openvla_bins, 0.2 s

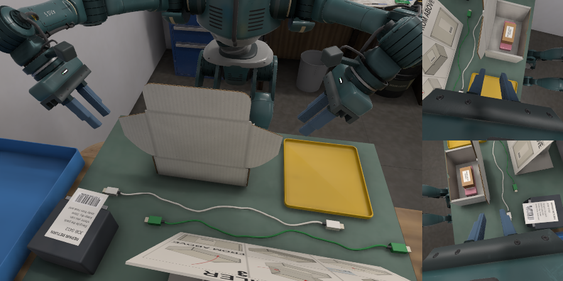R -240 -52 572, 53 67 52, -16 69 -71, 32. L 195 -36 550, -52 55 65, 16 -69 71, 33. Base. Camera 585, -1 -67 -74

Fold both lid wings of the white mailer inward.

128 128 128 128 128 128 73 126 142 111 129 120 135 76 128 128 128
